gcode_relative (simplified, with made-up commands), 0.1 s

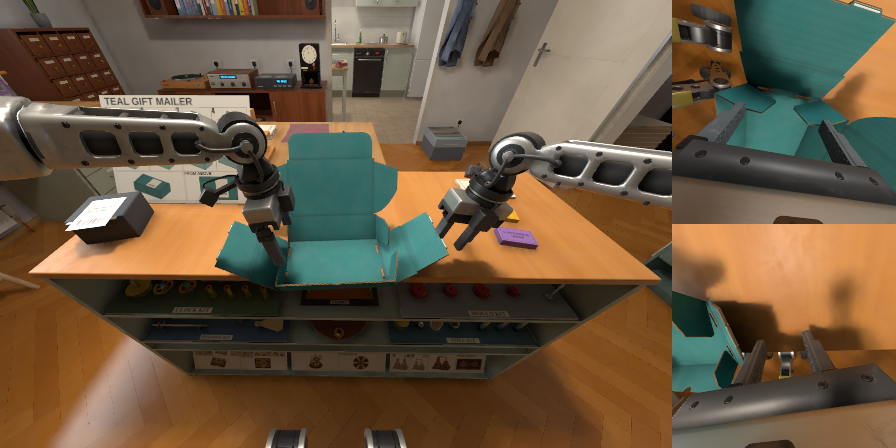R 460 -243 57, -1 21 -98, 4 -98 -21, 50. L 446 109 85, 1 -13 -99, 100 4 1, 103. Base. Head 0 42. Camera 122 0 414, 74 0 -67, 0 -100 0

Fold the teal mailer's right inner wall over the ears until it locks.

T1 G91 G1 X-0.3 Y10.1 Z12.3 A-2.0 B0.2 C0.0 S50.5
T2 G91 G1 X0.0 Y0.0 Z0.0 A0.0 B0.0 C0.0 S103.9
